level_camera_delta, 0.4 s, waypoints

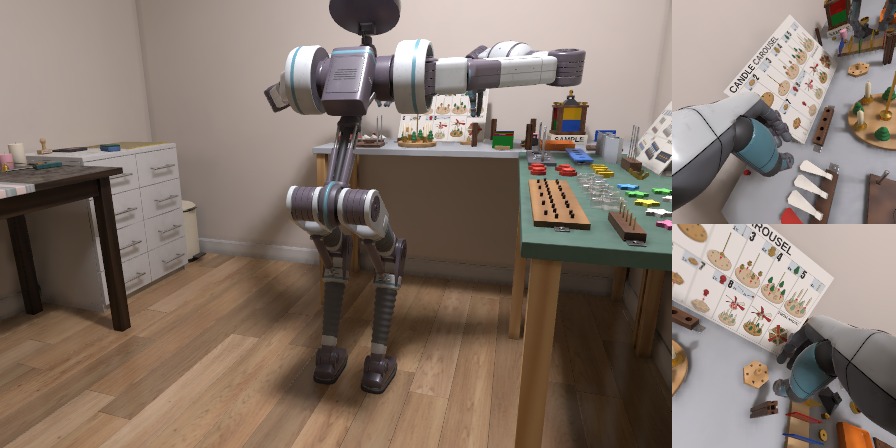R 619 85 2181, 0 100 1, 42 -1 91, 30, tips 21 33 153, 34 83 155, 9 83 154. L 233 40 2414, 1 100 -2, -90 0 -44, 20, tips 21 -38 153, 34 -78 154, 9 -78 154. Base. Camera 1032, -1 26 97, 100 2 0

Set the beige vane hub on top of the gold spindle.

R506570532502509499501t500499500i500500500 L486527555502493502499i500500500m500500500 B500500500
